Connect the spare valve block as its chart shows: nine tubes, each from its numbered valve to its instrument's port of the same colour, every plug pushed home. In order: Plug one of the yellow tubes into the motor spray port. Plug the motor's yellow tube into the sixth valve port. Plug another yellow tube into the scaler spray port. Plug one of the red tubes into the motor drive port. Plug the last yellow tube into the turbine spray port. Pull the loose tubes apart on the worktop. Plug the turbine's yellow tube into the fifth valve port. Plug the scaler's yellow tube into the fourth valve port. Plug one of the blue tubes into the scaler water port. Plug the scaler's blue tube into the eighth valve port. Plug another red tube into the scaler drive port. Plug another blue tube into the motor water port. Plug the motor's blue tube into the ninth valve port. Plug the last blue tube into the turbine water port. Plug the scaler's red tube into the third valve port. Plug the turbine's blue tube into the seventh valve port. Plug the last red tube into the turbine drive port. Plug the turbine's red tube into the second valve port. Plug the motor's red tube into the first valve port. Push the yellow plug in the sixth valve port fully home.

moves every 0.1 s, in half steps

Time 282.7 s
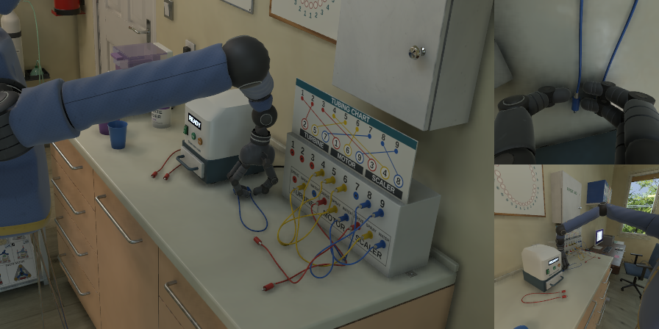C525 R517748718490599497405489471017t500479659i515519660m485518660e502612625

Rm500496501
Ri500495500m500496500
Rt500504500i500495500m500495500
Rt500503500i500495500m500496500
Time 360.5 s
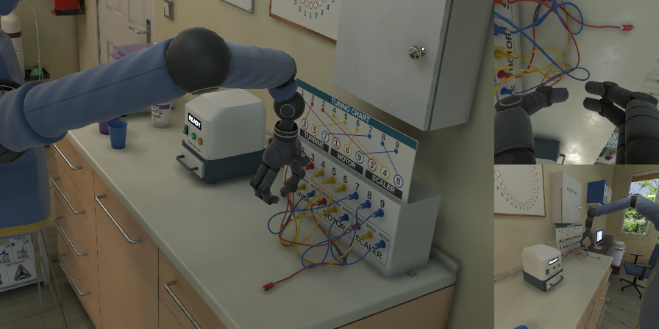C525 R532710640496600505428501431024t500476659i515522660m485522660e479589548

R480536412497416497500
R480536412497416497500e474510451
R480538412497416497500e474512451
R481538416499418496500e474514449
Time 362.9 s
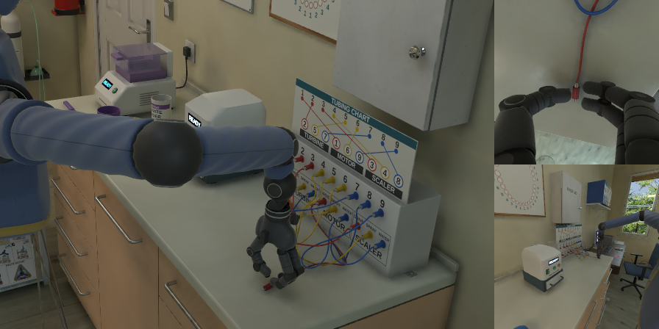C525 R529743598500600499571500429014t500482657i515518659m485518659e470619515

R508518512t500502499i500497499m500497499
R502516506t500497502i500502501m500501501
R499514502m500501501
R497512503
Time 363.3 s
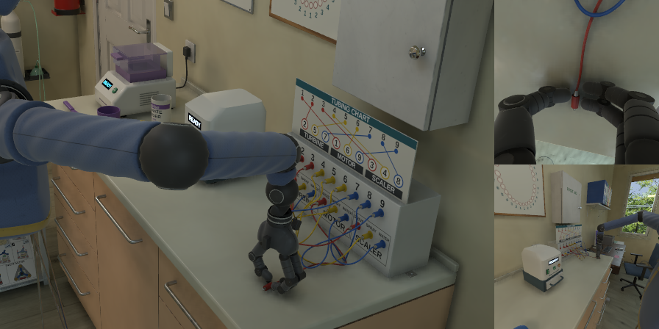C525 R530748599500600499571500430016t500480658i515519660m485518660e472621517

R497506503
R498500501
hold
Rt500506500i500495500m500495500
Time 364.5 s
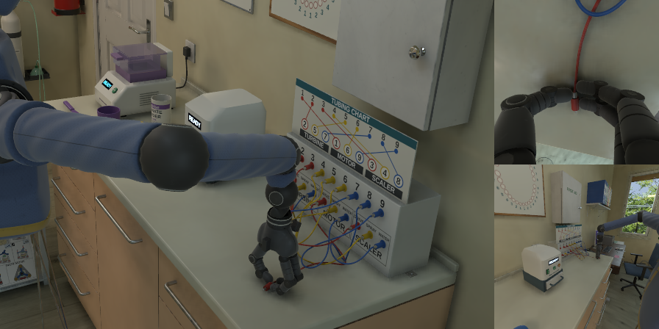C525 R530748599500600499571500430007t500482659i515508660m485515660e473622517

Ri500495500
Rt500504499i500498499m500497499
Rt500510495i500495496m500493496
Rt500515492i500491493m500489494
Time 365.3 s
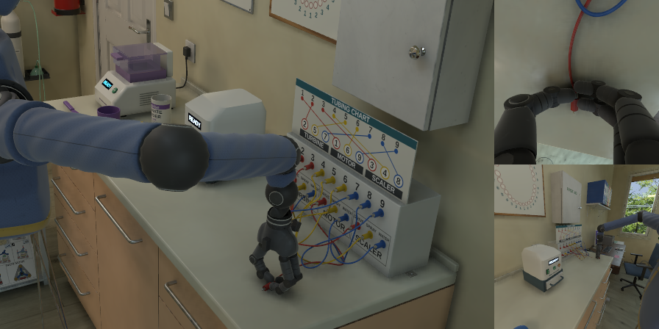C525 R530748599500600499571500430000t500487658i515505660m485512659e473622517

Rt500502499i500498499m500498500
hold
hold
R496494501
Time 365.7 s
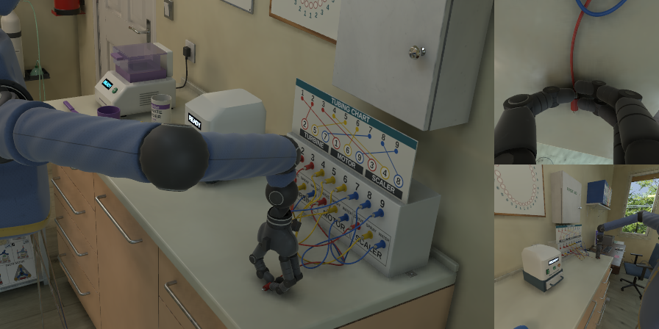C525 R530748599500600499571500430001t500486658i515506660m485512660e473622517

R494488502500502500500
R486480502500508500500
R474472503500514500500
R458466505500524500500
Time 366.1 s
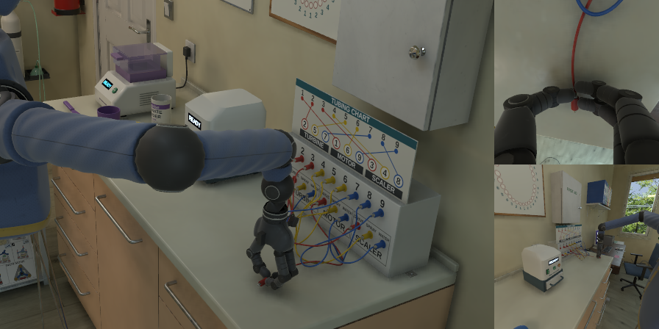C525 R526744599500600500566500424001t500486658i515506660m485513660e471621515

R443462505500532500500
R432462508500540500500e474498472
R427466514500544500500e477496477
R428472524500544500500e486498487
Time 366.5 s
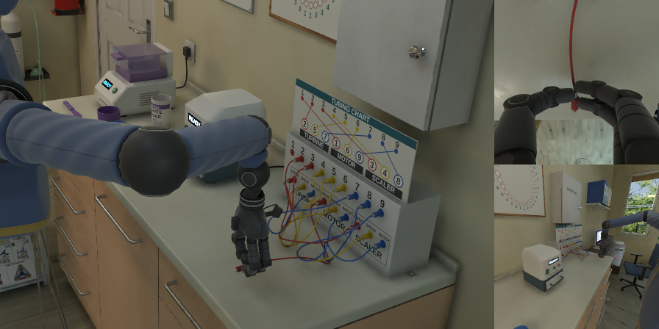C525 R512737602501600500539500408001t500486658i515506660m485513660e465620510

R427478535501544502500e495498497
R428482547501544502500e507492511
R429486557501544502500e519490524
R430488563501544502500e525486532
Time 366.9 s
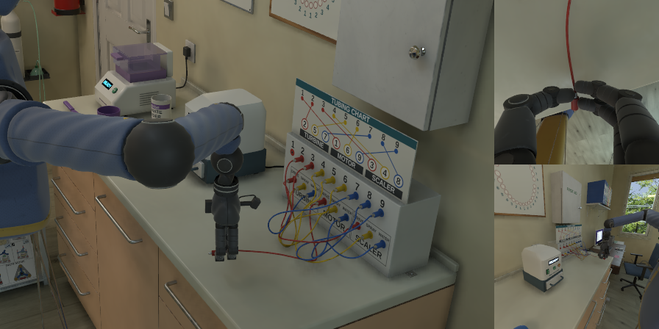C525 R497734612501600500507500400001t500486658i515506660m485513660e467618512

R434490564501544502500e529484538
R447488571501546502500e536480548
R460486575501548502500e541476559
R477486581501550502500e545478566
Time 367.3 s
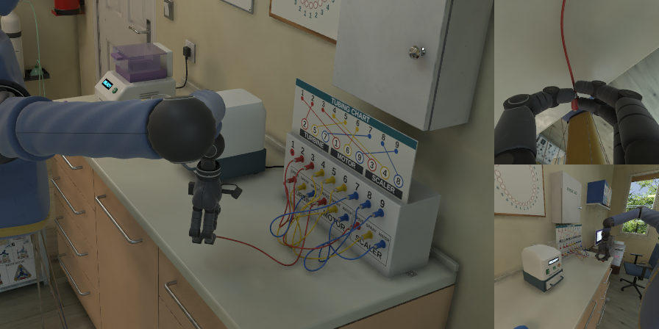C525 R487731627501600499472500404001t500486658i515506660m485513660e475612525

R489484588502550501500m500497499e545478573
R496482590502552501500t500504498i500496498e542478578
R498482590501552502500m500496498e540480578
R500482591501552502500t500505498e537482583
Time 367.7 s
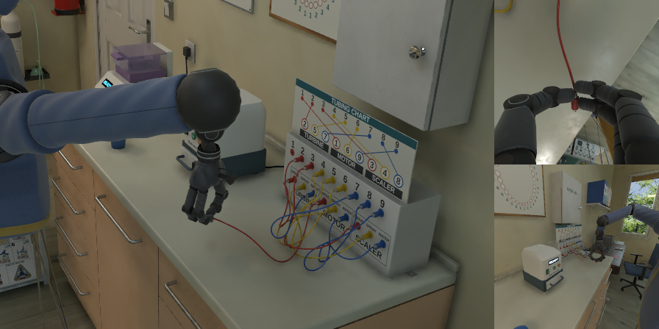C525 R486728647500600499437500422000t500486658i515505660m485512660e486606544

R499482587502550499500i500495498m500495498
R498484577502544499500t500506497i500495497
R499486563502536499500m500494498
R500488546502526499500t500507496i500494496m500494497
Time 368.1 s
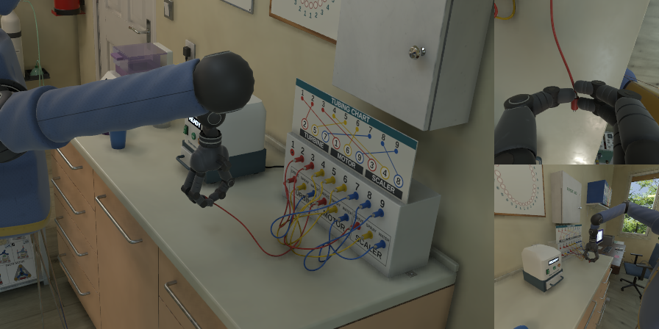C525 R486725663500600500416500446000t500486658i515505660m485512660e492603561

R497492528500514500500
R495496514500506500500t500508496m500493497
Ri500493496
R498498501502500499500t500507496i500494497m500494497
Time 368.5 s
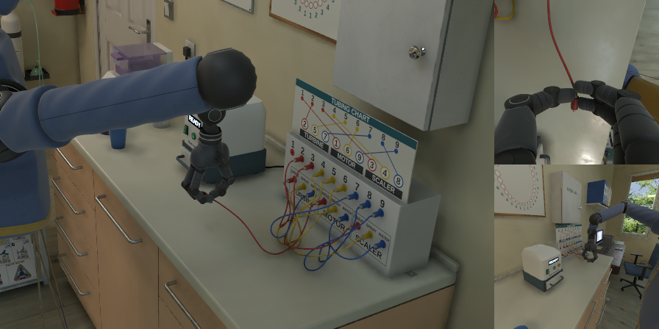C525 R486725665500600500414500450000t500487659i515504660m485512660e493602564

hold
hold
hold
R497492503
R499486502500502500500
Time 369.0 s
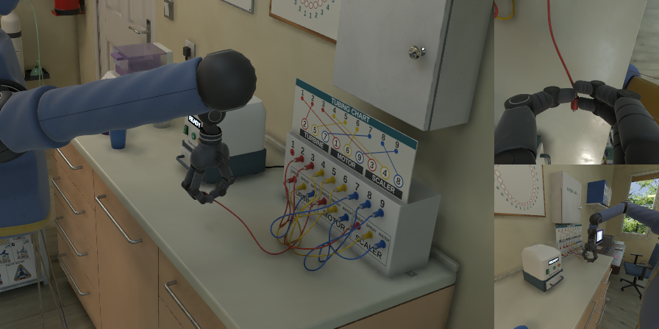C525 R486725665500600500414500449000t500487659i515504660m485512660e493602564

R506478507500508500500
R514470513500516500500e495484504
R525462524500528500500
R537456536500540500500
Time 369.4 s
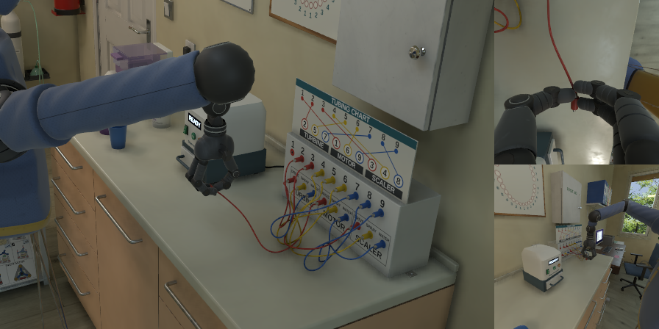C525 R490719668500600501408500461000t500487659i515504660m485512660e492599565

R548456545500554500500t500508496m500493497
R558454553502564499500t500509495i500493496m500492496e498472540
R561456558502568499500t500511494i500492495m500491496e492454548
R561456558502566499500t500512493i500490494m500490495e499470548
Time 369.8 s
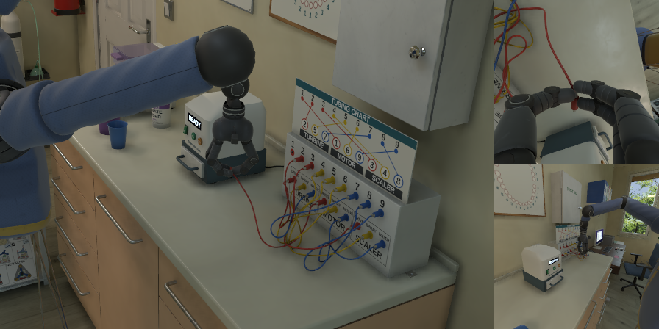C525 R502709679500600502400500505000t500487659i515504660m485512660e491592574

R564460559501570498500t500513492m500488494e508492545
R566466559503570497500t500515491i500488493m500487493e513504546
R566476559503570497500e505490557
R563482557501568498500e500478568
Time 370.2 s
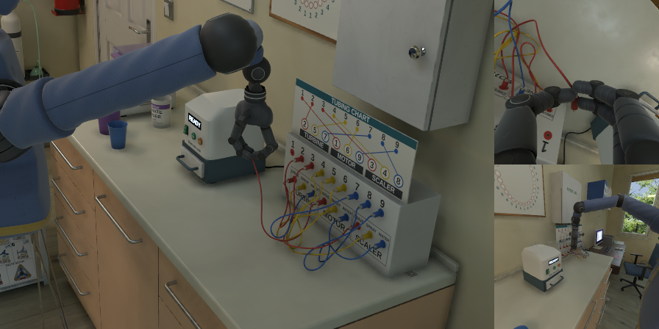C525 R517703692501600503417500556000t500487659i515503660m485512661e492589586

R558490553501560498500t500515490m500486493e506494561
R550500546501548496500e513514548
R541512534501532496500e514524538
R532518526501520498500e513524532
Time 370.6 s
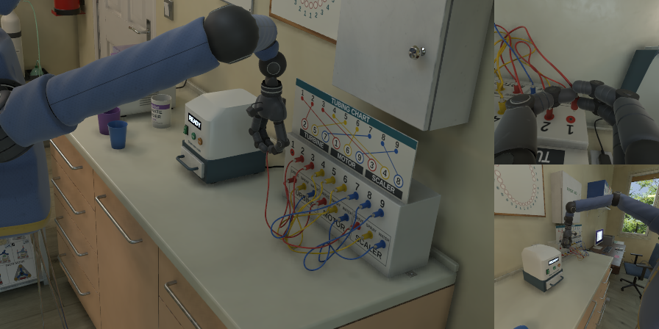C525 R529703702503600502443500582000t500487659i515503660m485512661e494590598

R523516516501510498500
R513514511t500512492i500491494m500489494
R506510507t500510494i500492495m500490495
R504506505t500508495i500495496m500492496
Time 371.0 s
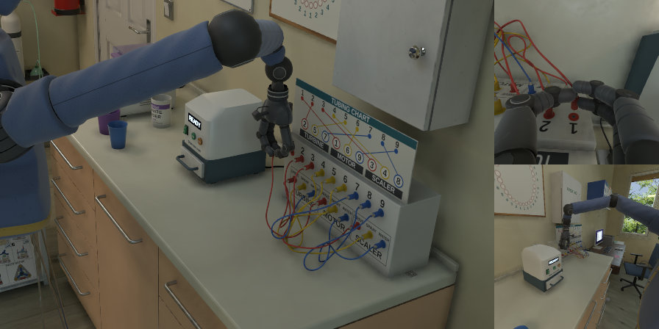C525 R533706704504600503447500585000t500487659i515503660m485512661e495592602

hold
hold
hold
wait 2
R501500504500502500500
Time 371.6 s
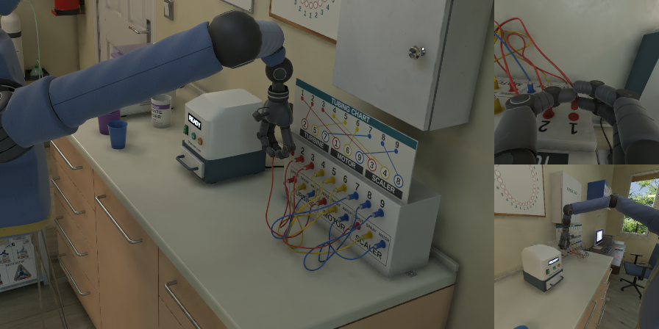C525 R534707705505600503446500584000t500487659i515503660m485512661e496593602

R504500507500504500500
R507500511500504500500
R509500510500504500500
R508500508
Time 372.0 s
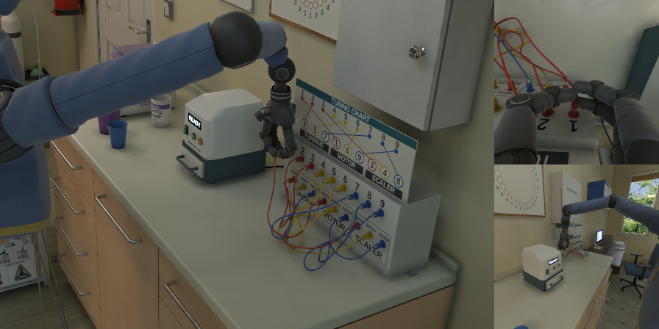C525 R536708706504600503449500586000t500487659i515503660m485512661e496594604

R506498507
R506496507
R505498505
R501498504
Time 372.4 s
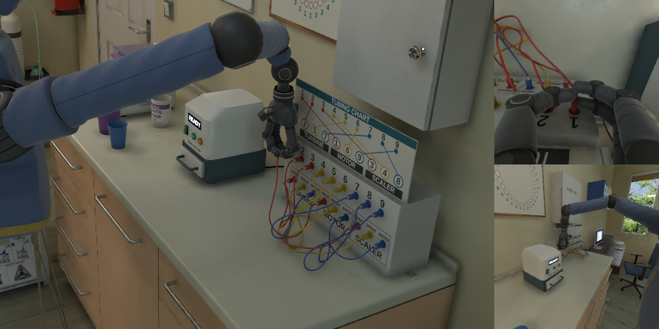C525 R538708707504600503449500586000t500487659i515503660m485512661e496594605

Rt500509494i500493496m500491495
Rt500511493i500492495m500490495
Rt500512492i500491494m500489494
Rt500514491i500489493m500487493
R499496502t500515490i500488493m500486493
R501496504
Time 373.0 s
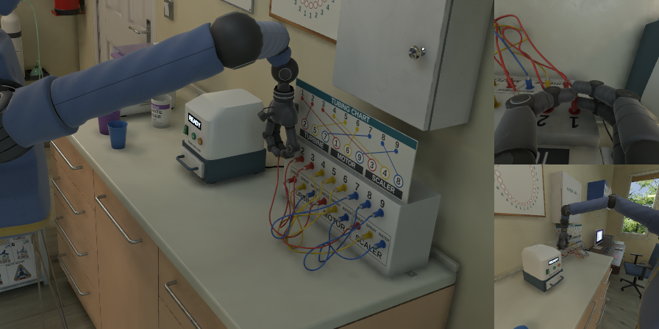C525 R538708707504600503449500586000t500487659i515502660m485512661e496594605

R502496506499500498500i500489493
R504496505m500486492
R506496507
R508496508
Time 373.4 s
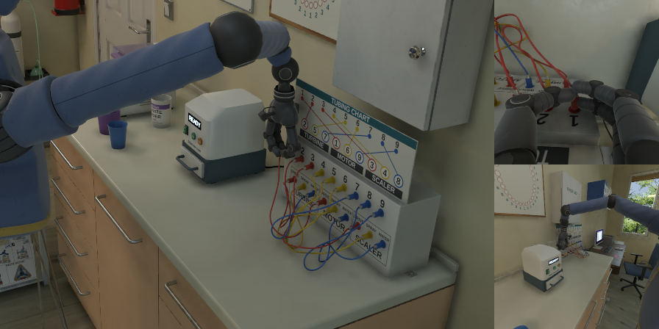C525 R538708708505600502449500586000t500487660i515502660m485512661e496594606

R511496509
R511496509
hold
hold
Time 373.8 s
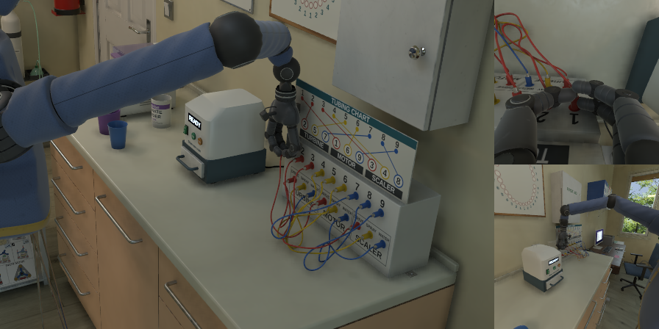C525 R539708708505600502449500586000t500487660i515502660m485512661e497595608

R498498501500500500500
hold
hold
hold
R496496501
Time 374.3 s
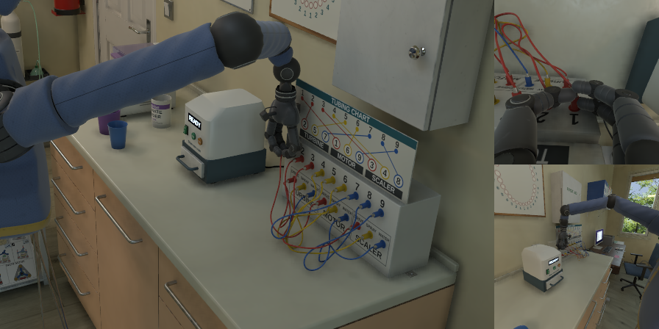C525 R539708708504600502449500586000t500487660i515502660m485512661e497595607

hold
hold
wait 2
R499496502t500514491i500492494m500488493
R504496505t500506495i500501497m500495496
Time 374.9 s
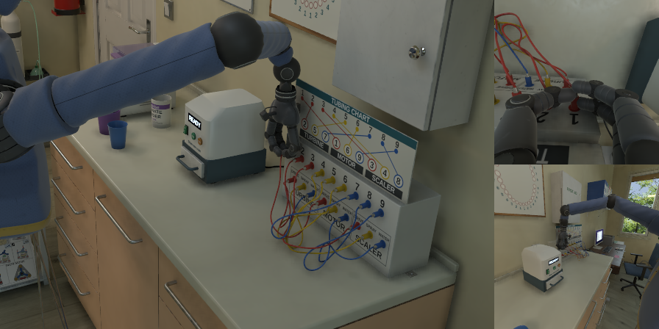C525 R539708708504600502449500586000t500487660i515502660m485512661e497595607

R506496507t500498498i500511499m500502498
Rt500494500i500514500m500505499
Rt500494500i500514501m500505500
Rt500494500i500507501
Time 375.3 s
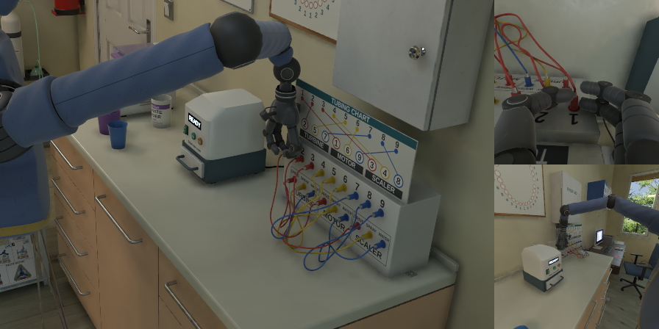C525 R539708708504600502449500586010t500484658i515516660m485516660e497595608

hold
Rt500496500
Rt500497501
R505494503t500497501i500499500
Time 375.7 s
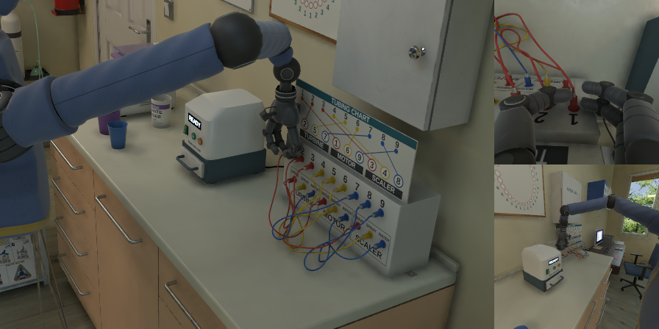C525 R539708708504600502449500586014t500481658i515517660m485517660e497595608

R502494501
R500494500t500498501
R494492500t500500501
R491486498
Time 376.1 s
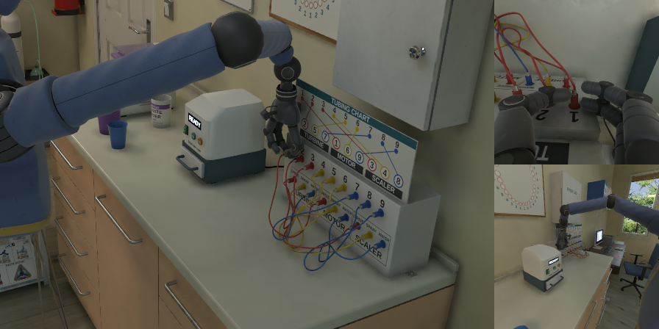C525 R539707709505600502449500586015t500480659i515516660m485517660e497595607

R488478495t500502500
R485470490
R486464481501500498500t500496500i500506500m500505500
R492458469503500495500
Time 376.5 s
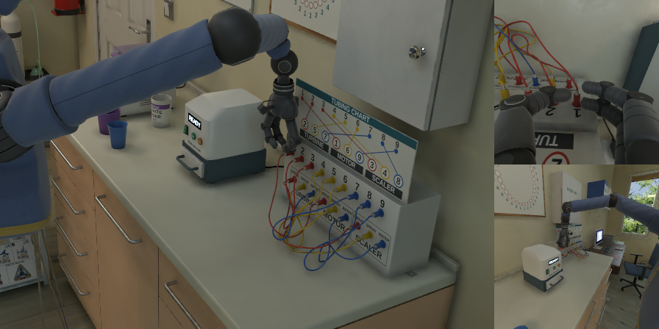C525 R537701705506600503449500586018t500479659i515519660m485519660e495592603

R504454453505500495500e487480444
R517454439504500493500m500502500e483480430
R528454430506500490500e483488422
R535456424505500488500e483494414
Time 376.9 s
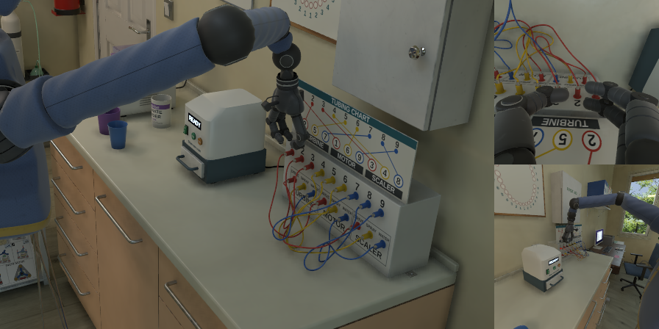C525 R543691691513599508449500586024t500476659i515522660m485522660e491587587

R538456421507500488500e480496412
R538458421507502488500e478498413
R538456421507502488500e475502416
R537456423507500488500e474504420
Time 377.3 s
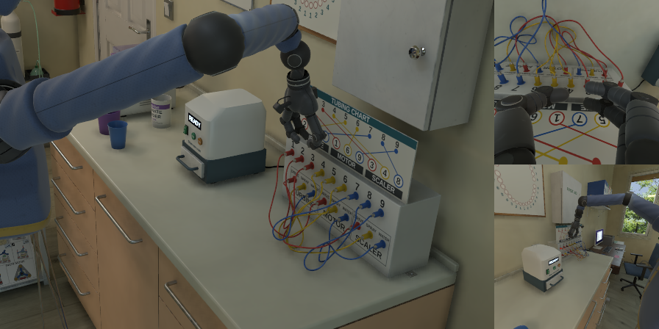C525 R552682673521597513450499586024t500476659i515522660m485522660e486586567

R533460431505500488500
R528466443504500491500
R523474456504500493500
R515482471503500495500
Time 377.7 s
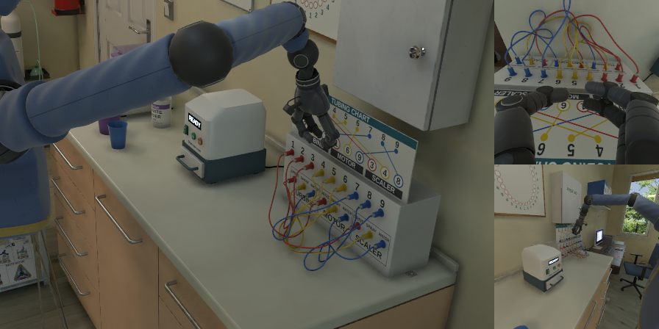C525 R559676661527595517449499586024t500476659i515522660m485522660e481587554

R505488486
R499492496499500498500
hold
hold
hold
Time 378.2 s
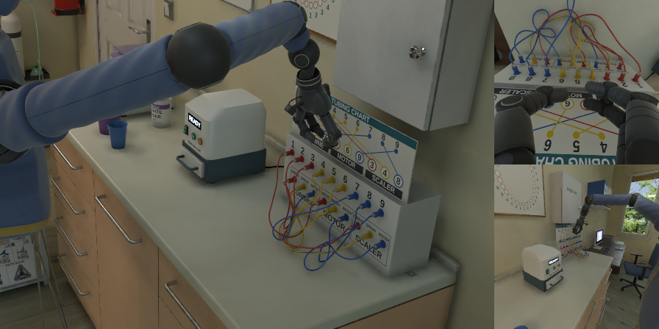C525 R559675660528594517449500586024t500476659i515522660m485522660e480587552

hold
R499506496499500502500
R500516492495500505500
R503534482491498513500e514506519
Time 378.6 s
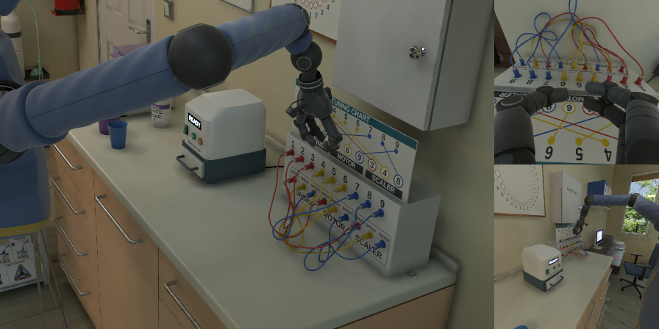C525 R560678658525596515449500586024t500476659i515522660m485522660e481588552

R505548474488498518500e520512528
R509562471487498520500e527520536
R510570468485496523500e531522545
R513560478488496518500
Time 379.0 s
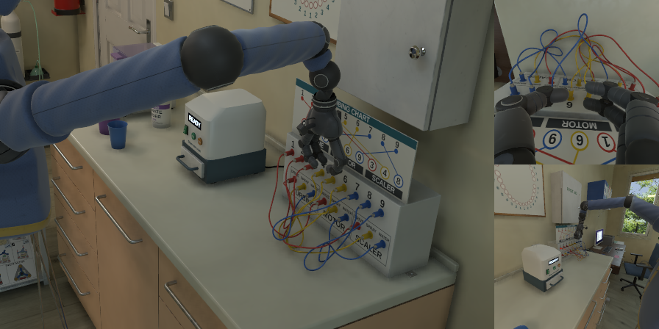C525 R562693651509599506447500585024t500476659i515522660m485522660e486590560

R513548488491498513500
R514534496493500506500
R512522505
R508510506
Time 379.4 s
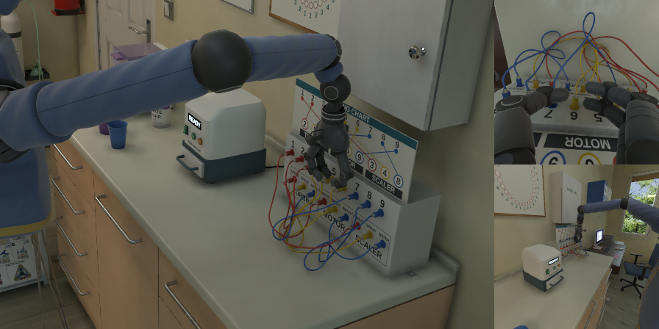C525 R566700651505600503447500585024t500476659i515522660m485522660e490594566

R504504505500500500500
R501500504
hold
hold
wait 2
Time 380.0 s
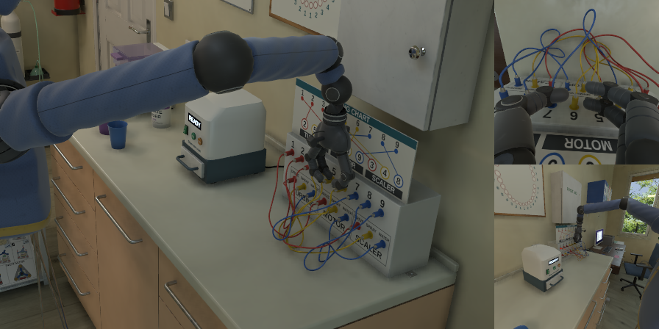C525 R566701651505600503447500585024t500476659i515522660m485522660e491595568

hold
R501500504t500503500i500497500m500497500
R508504508t500504498i500498499m500498499
R515508510t500503500i500497500m500497500
R516512512t500502499i500499499m500498499
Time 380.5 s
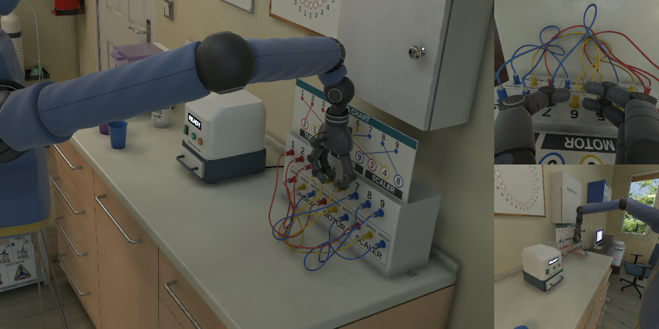C525 R569702652504600503447500585018t500479658i515520660m485520660e492596570

R511514509t500500501i500499500m500499500
R504514505t500501499i500498499m500498499
R499512502t500499501i500500501m500500501
R496512501
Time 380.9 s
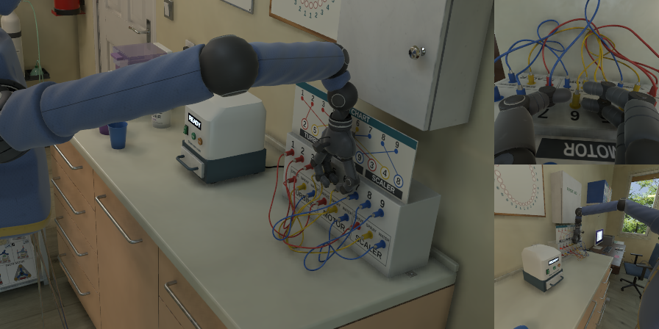C525 R571706653505600503447500585016t500480658i515519659m485518660e493598572

R496512501e504506507
R496508501e504506507
hold
Rm500501500
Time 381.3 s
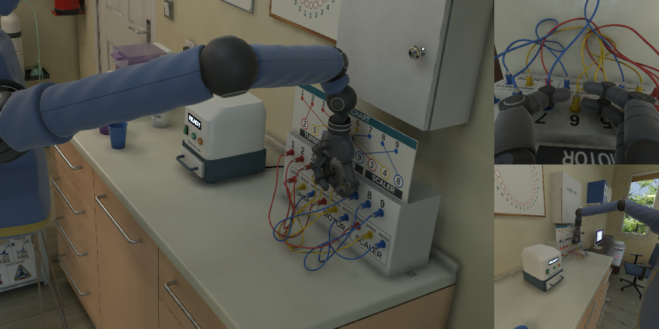C525 R570708653505600503447500585017t500479659i515520660m485519660e493598572

Rt500505500i500496500m500496500
Ri500495500m500495500
Rt500505500i500495500m500495500
Rt500504500i500495500m500495500
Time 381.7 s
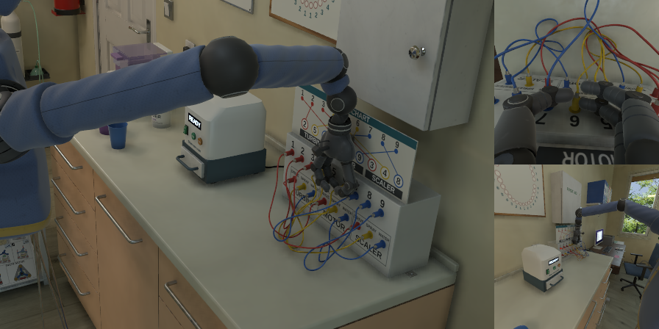C525 R570708653505600503447500584008t500484659i515515660m485514660e493598572

Rt500504500i500495500m500500499
Rt500504500i500495500m500501500
R498498501t500504500i500495500
Rt500501499i500495500
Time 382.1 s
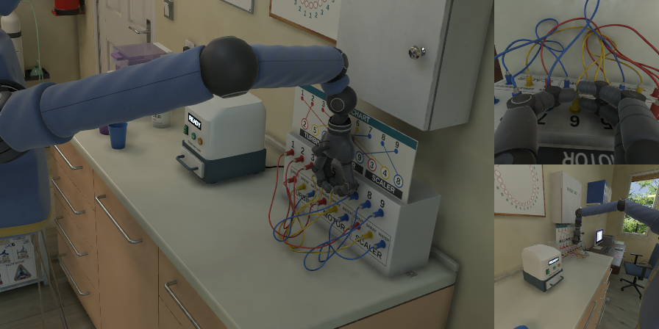C525 R571708653505600503447500585001t500489659i515509660m485515660e493598572

Rt500503497i500497498m500496498
Rt500507494i500495496m500492496
Rt500511493i500493495m500489495
Ri500495496
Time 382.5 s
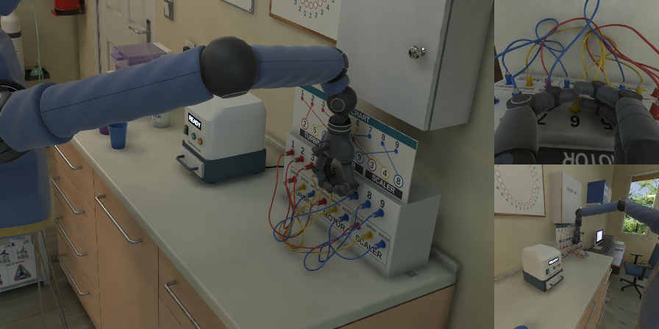C525 R571708653505600503447500585000t500489658i515503657m485515660e493598572

Rt500511493i500495498m500488495
Rt500511493m500487494
hold
Rt500512492
R499496504
R500494506t500513492i500496498m500485493
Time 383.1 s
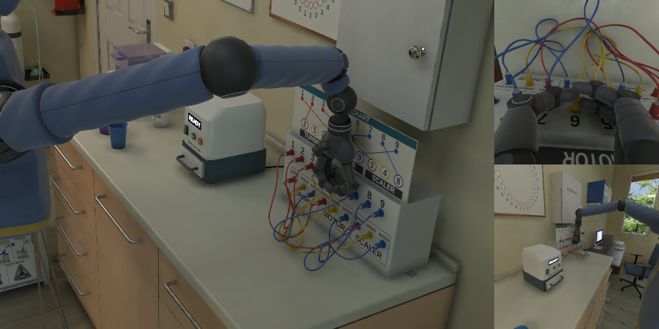C525 R571708653505600503447500585000t500490659i515502657m485515660e493598572

R504494507t500513491i500495497
R508496508m500484492
R510496508500500500500t500513491
R511496509
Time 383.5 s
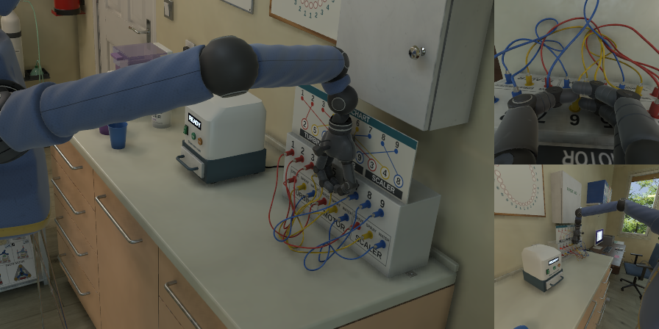C525 R571708654504600503447500584000t500490658i515502657m485514661e494598573

Rm500485493
hold
hold
R499498502500500500500
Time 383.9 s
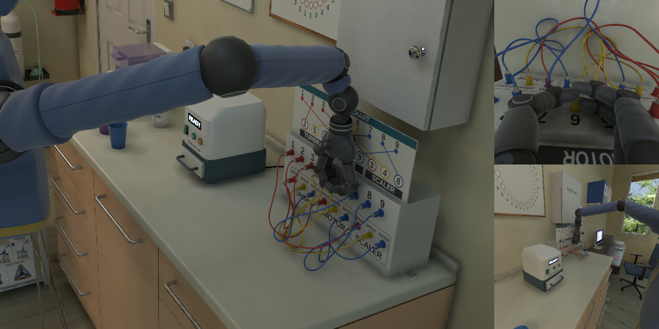C525 R571708653504600503446500584000t500490659i515502657m485514661e494599574

hold
hold
hold
R496496501
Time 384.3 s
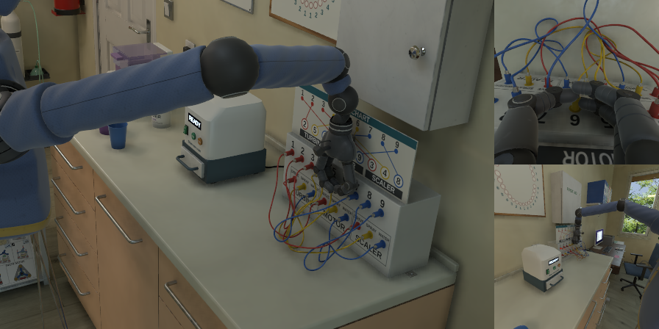C525 R571708654504600503446500584000t500490659i515502657m485514661e494599573

hold
hold
hold
hold
R501496504t500507496i500497499m500492497
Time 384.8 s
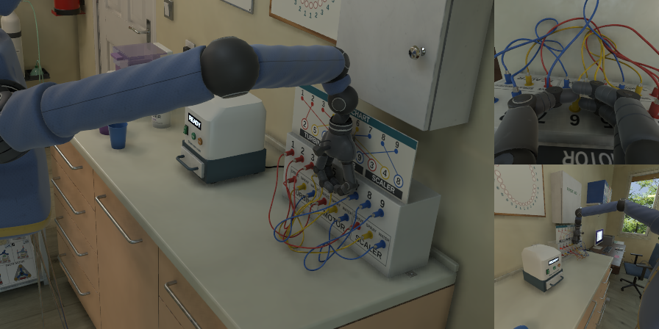C525 R571708654504600503446500584000t500490659i515502657m485514661e494598572

R506496507t500499500i500499500m500499500
R509496510499500498500t500498500i500502500m500501500
Rt500497500i500504500m500503500
Rt500496500i500504500m500504500
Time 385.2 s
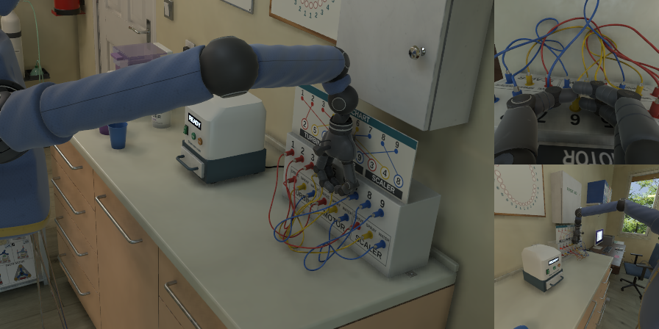C525 R571708653504600502446500584000t500489659i515503657m485515661e494599573

Rt500493500i500510501m500507500
Rt500492500i500510502m500507500
Rt500491501i500509502m500508500
hold
